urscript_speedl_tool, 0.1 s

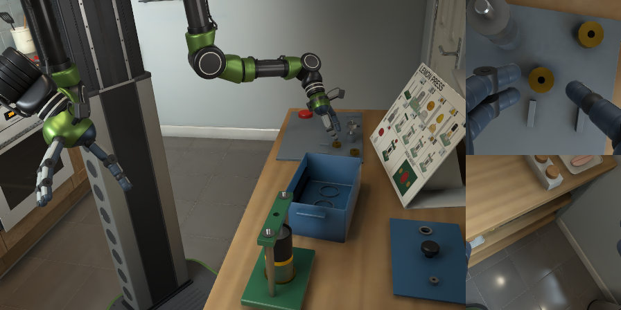R -286 374 621, 29 71 -64, -68 -32 -66, 126, tips 0 -75 146, 12 74 147, -12 74 147. L 282 640 1302, 40 91 -9, -20 0 -98, 39, tips 0 29 145, 12 -28 146, -12 -28 146. Base. Camera 707, -4 47 88, 100 9 0

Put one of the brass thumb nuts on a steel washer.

speedl(in_tool([0.000, 0.000, 0.000, 0.00, 0.00, 0.00]), a=5) # right
rq_move(0) # right
set_thumb([0.000, 0.000, 0.000]) # right
set_index([0.000, 0.000, 0.000]) # right
set_middle([0.000, 0.000, 0.000]) # right
speedl(in_tool([0.000, 0.004, 0.040, 0.00, -0.54, 0.00]), a=5) # left
rq_move(175) # left
set_thumb([0.000, 0.000, 0.000]) # left
set_index([0.000, 0.000, 0.000]) # left
set_middle([0.000, 0.000, 0.000]) # left
set_base([0.000, 0.000, 0.00])
